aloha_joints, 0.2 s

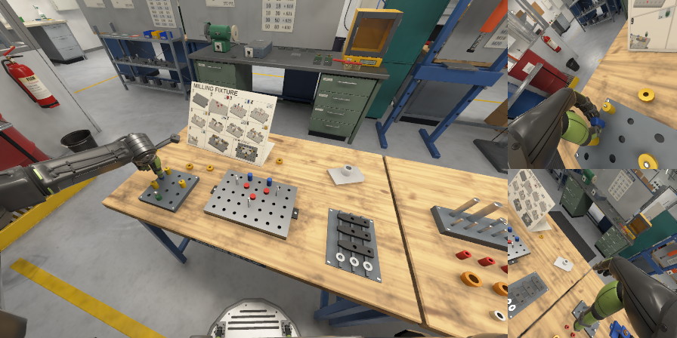R joints 32 111 14 95 112 -96 9, 311 -470 476, 0 0 -100, 100 0 0, 96, tips 15 -12 123, 21 106 124, 4 106 125, -13 107 122, -28 104 102. L joints 82 53 -96 89 47 -72 87, 575 363 66, -1 1 -100, -77 -64 0, 12, tips 15 -31 124, 24 -58 125, 7 -58 125, -10 -40 61, -21 -40 55. Torso joints 460. Base. Head -1 46. Camera 103 -2 570, 69 -1 -72, -2 -100 0
[1.427, 0.929, -1.671, 1.554, 0.825, -1.264, 1.510, 0.13, 0.015, -0.031, 0.124, 0.024, -0.058, 0.125, 0.007, -0.058, 0.125, -0.010, -0.040, 0.061, -0.021, -0.040, 0.055, 0.555, 1.935, 0.237, 1.654, 1.947, -1.671, 0.164, 1.00, 0.015, -0.012, 0.123, 0.021, 0.106, 0.124, 0.004, 0.106, 0.125, -0.013, 0.107, 0.122, -0.028, 0.104, 0.102, 0.460, 0.000, 0.000, 0.000, -0.018, 0.804]

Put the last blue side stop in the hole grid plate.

[1.466, 0.928, -1.645, 1.596, 0.852, -1.333, 1.502, 0.00, 0.016, -0.047, 0.119, 0.022, -0.052, 0.123, 0.006, -0.050, 0.122, -0.010, -0.041, 0.058, -0.021, -0.040, 0.053, 0.556, 1.934, 0.236, 1.654, 1.946, -1.672, 0.164, 1.00, 0.015, -0.012, 0.123, 0.021, 0.106, 0.124, 0.004, 0.106, 0.125, -0.013, 0.107, 0.122, -0.028, 0.104, 0.102, 0.460, 0.000, 0.000, 0.001, -0.018, 0.804]
